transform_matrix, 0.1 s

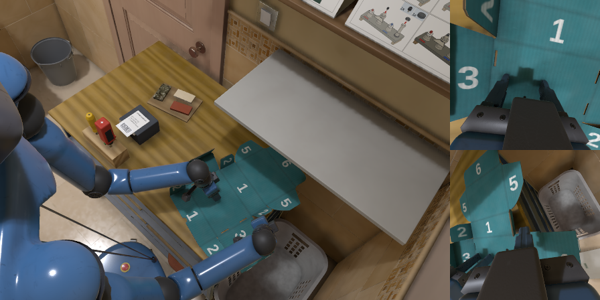R 611 -140 61, 43 37 -82, 4 -92 -39, 0. L 520 82 18, 28 1 -96, 4 -100 0, 66. Base. Camera 212 -401 1241, 31 43 -85, 87 -49 7
right matrix: 0.903 0.044 0.428 0.611 -0.131 -0.919 0.371 -0.140 0.410 -0.391 -0.824 0.061; gripper: 0.000
left matrix: 0.958 0.044 0.283 0.520 0.043 -0.999 0.012 0.082 0.284 0.001 -0.959 0.018; gripper: 0.066
base: 0.000 0.000 0.000

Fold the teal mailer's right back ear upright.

right matrix: 0.904 0.042 0.426 0.640 -0.131 -0.920 0.370 -0.127 0.408 -0.390 -0.826 0.060
left matrix: 0.960 0.044 0.276 0.519 0.043 -0.999 0.008 0.083 0.276 0.004 -0.961 0.006
